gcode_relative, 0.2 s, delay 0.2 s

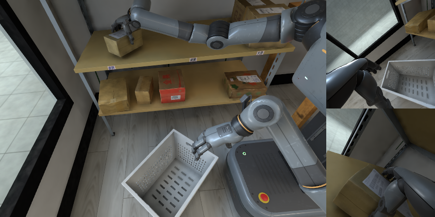R 764 -576 802, 20 -17 -96, 71 -65 26, 96, tips 16 -13 120, 30 116 117, 6 112 122, -19 115 116. L 435 35 648, 0 0 -100, -100 0 0, 96, tips 17 13 122, 29 -106 123, 6 -107 125, -18 -107 121. Camera 589 321 1176, 0 -68 -73, -100 7 -7

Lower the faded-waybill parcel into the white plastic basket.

T1 G91 G1 X-1.0 Y2.1 Z2.4 A-0.3 B-0.3 C0.5 S94.6
T1 M100 (thumb) 0.3 1.2 0.0
T1 M100 (middle) 0.0 -1.0 0.0
T1 M100 (ring) 0.2 -2.9 1.4
